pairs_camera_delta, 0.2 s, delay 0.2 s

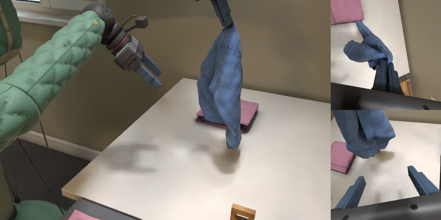R -24 -88 860, 70 64 32, 0 45 -89, 85. L 158 -232 828, 42 83 37, 58 7 -81, 3. Base. Camera 622, 0 -88 -47

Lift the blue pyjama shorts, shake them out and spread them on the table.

R: position x=+37 y=-7 z=+24 rotation rx=-2.1 ry=+14.0 rz=-3.2 grip=-13 | L: position x=+0 y=-1 z=+0 rotation rx=+0.0 ry=+0.0 rz=-0.1 grip=-3 | base forward=+0 left=+0 turn_left=+0.0
